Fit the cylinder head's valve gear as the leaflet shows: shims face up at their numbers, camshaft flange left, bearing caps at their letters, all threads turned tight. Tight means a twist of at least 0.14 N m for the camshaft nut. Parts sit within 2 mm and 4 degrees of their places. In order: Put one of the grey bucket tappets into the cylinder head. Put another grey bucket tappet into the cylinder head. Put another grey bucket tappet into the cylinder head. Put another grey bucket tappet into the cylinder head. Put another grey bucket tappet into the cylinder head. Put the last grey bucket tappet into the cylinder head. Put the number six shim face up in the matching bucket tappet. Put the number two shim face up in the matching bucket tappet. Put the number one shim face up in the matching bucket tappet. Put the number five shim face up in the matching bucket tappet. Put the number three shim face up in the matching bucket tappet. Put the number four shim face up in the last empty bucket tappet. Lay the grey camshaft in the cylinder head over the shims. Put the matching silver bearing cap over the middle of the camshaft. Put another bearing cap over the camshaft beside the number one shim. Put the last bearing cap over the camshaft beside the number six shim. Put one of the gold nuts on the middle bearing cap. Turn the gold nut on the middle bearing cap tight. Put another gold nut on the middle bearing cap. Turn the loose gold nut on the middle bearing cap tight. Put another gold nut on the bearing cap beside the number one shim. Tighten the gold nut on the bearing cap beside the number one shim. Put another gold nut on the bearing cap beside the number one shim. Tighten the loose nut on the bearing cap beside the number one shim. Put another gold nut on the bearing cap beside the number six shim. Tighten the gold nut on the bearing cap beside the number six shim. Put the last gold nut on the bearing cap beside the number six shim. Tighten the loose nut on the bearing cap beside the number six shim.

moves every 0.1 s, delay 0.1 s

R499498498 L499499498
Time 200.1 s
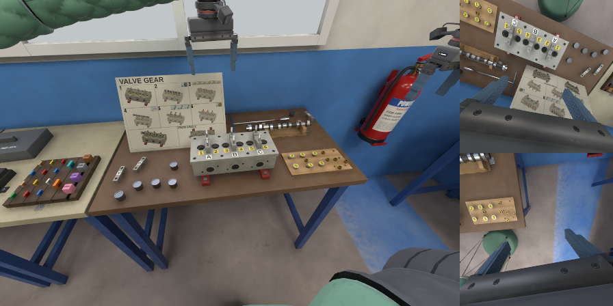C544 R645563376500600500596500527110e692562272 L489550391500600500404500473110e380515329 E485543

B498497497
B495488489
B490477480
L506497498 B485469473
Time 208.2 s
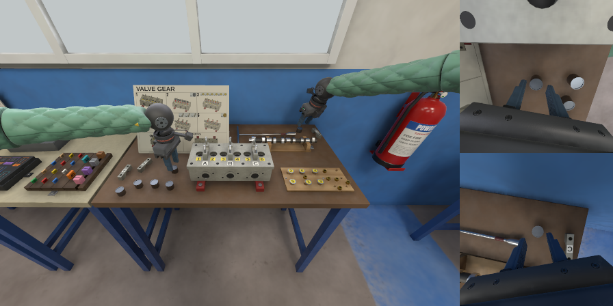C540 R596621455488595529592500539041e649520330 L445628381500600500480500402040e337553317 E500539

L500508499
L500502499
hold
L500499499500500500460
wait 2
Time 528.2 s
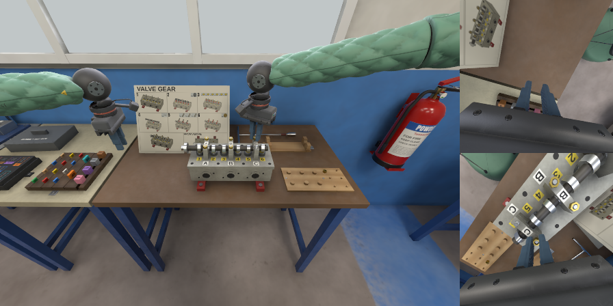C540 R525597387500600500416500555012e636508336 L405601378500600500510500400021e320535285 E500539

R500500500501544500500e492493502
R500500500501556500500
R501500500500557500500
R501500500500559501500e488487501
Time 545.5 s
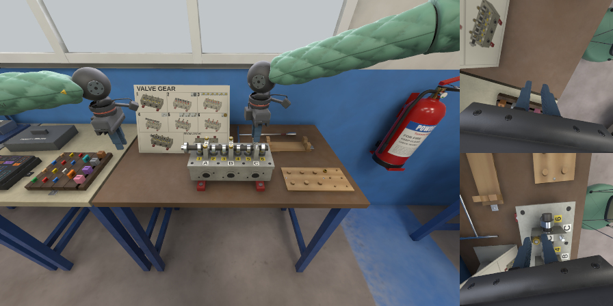C540 R526597387500600500515500401021e632498334 L405600378500600500510500400021e320535285 E500539

R501499499500466500500
R501500499500450500500e505521508
R501499499500444500500
R501499499500444500500e504521508
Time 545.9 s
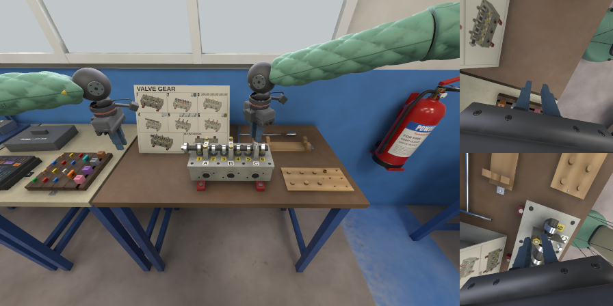C540 R526598387500600500561500420021e634502335 L405601378500600500510500400021e320534285 E500539

R500498499500444500500
R501499499500444500500e503520508
R501499499500445500500
R501499499500444500500e502519507
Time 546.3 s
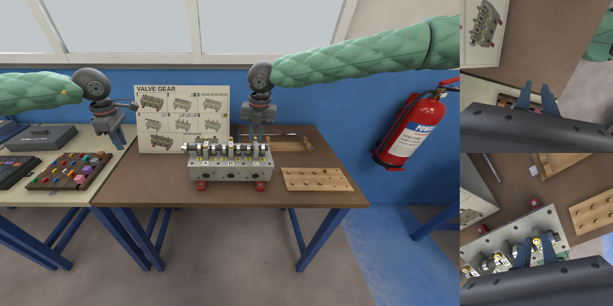C540 R526598387500600500599500489021e637509336 L405601378500600500510500400021e320535285 E500539

R501499499500444500500
R501499499500444500500e501516506
R501498499500444500500
R501498499500444500500
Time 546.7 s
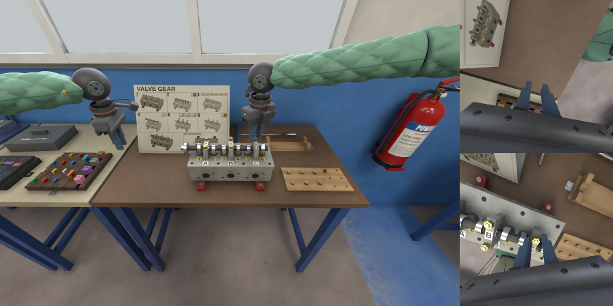C540 R526598387500600500577500564021e639514337 L405601378500600500510500400021e320535285 E500539

R501499499500444500500e496503504
R501499498500444500500
R501498499501444500500e495502504
R501499499501444500500
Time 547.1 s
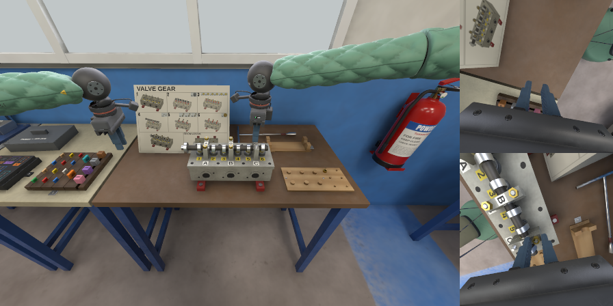C540 R526597387500600500507500600021e639515337 L405600378500600500510500400021e320535285 E500539

R501499499500444500500e495502504
R501499499500445500500
R501498499500445500500e496502504
R501499499501444500500
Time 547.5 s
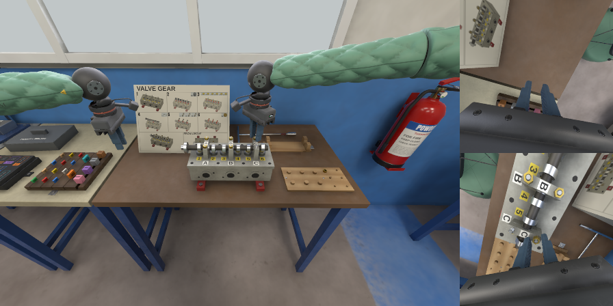C540 R526597387500600500433500574021e639515337 L405600378500600500510500400021e320535285 E500539

R501499499501444500500e496502504
R501499498500444500500
R501498499500444500500e495502504
R501499499500445500500
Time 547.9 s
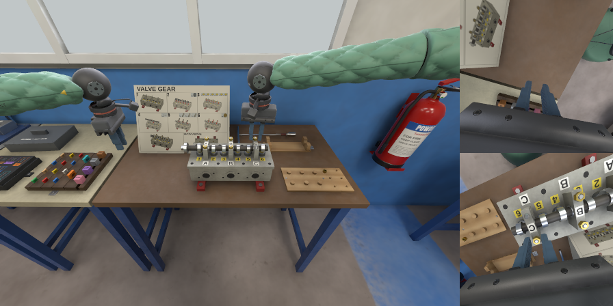C540 R526598387500600500400500503021e639515337 L405601378500600500510500400021e320535285 E500539

R501499499500444500500e495502504
R501499499500456500500
R501498499501477500500
hold
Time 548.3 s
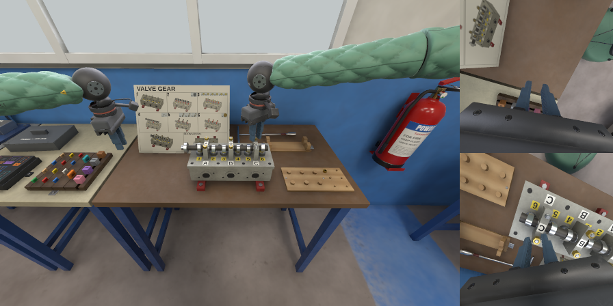C540 R526598387500600500421500439021e639515337 L405601378500600500510500400021e320535285 E500539

R501499499500500500500
R501499499500500500479
hold
hold
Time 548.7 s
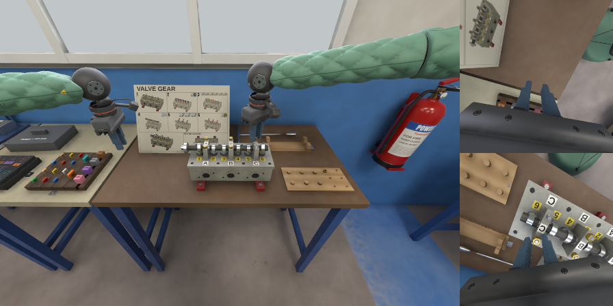C540 R526598387500600500422501438021e639515337 L405600378500600500510500400021e320535285 E500539

hold
hold
hold
R501498499500512500500
R501499499500533500500
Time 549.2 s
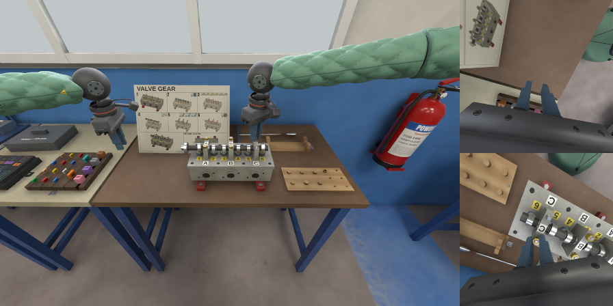C540 R526598387500600500421500439012e639515337 L405601378500600500510500400021e320535285 E500539

R501499499500549501500e492492502
R501499499500555500500
R501499499500556500500e492491502
R501499499500556500500
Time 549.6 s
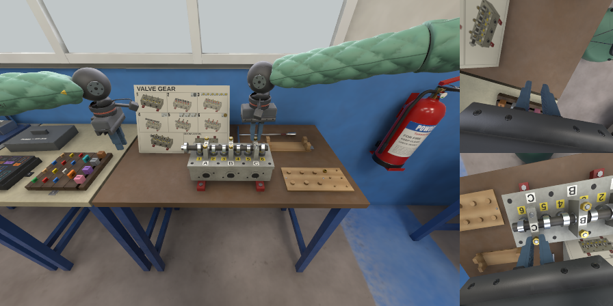C540 R526598387500600500400500502012e637510336 L405601378500600500510500400021e320535285 E500539

R502498499500556500500
R502499499500555500500e490489501
R502499499500556500500
R502499499500555500500
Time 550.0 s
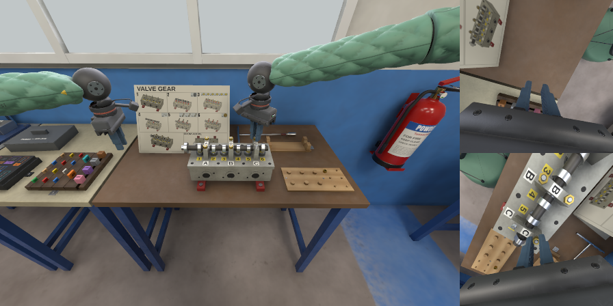C540 R526598387500600500432500574012e635504335 L405601378500600500510500400021e320535285 E500539

R501499499500556500500e488488502
R501499499500555500500e491495503
R502499499500554500500e494500504
R502499499500556500500e496502504
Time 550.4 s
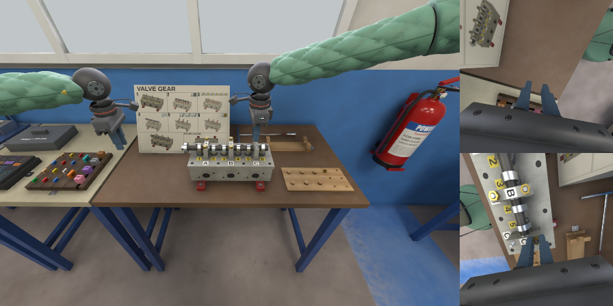C540 R526598387500600500506500600012e632498334 L405600378500600500510500400021e320534285 E500539

R502499499500555500500e496504505
R502499499500556500500e496504505
R502498499500555500500e496504505
R501498499500555500500e496504505
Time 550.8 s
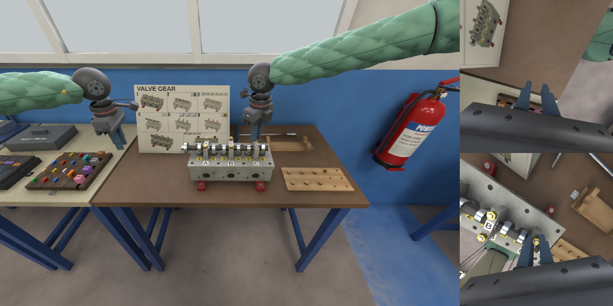C540 R526598387500600500576500565012e632498334 L405601378500600500510500400021e320535285 E500539

R501499499500555500500e496504505
R501499499500556500500e496504505
R501499499500556500500e497504505
R501499499500556500500e497504505
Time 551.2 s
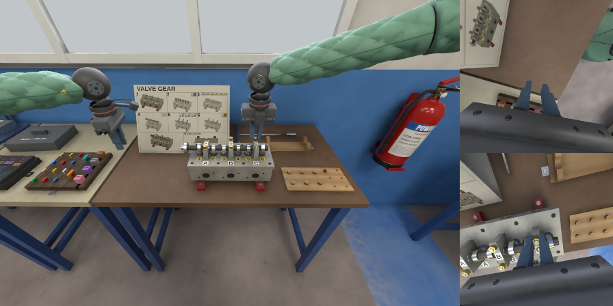C540 R526598387500600500600500491012e632498334 L405600378500600500510500400021e320535285 E500539

R501499499500554500500e497504505
R501499499500554500500e497503504
R501499499500556500500e497504504
R501499499500556500500e497503504
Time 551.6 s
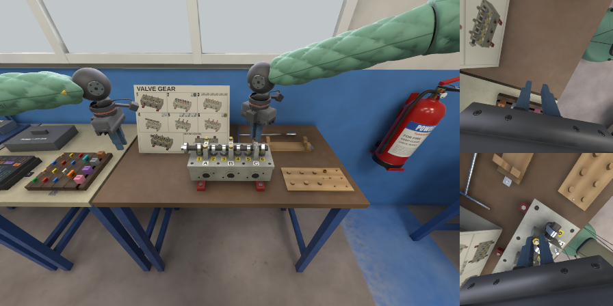C540 R526598387500600500564500423012e632498334 L405601378500600500510500400021e320535285 E500539

R501499499501544500500e498503504
R501498499501524500500
hold
hold
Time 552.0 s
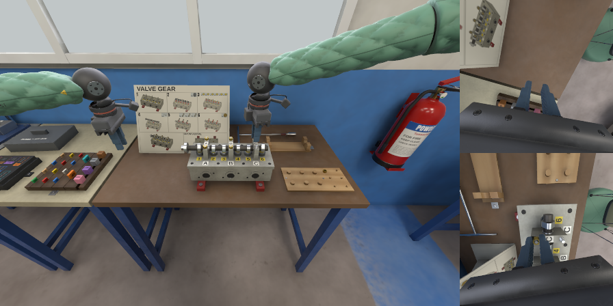C540 R526598387500600500519500402014e632498334 L405601378500600500510500400021e320535285 E500539

hold
R501498499500500501510
R501498499500500501507
hold
R501499499
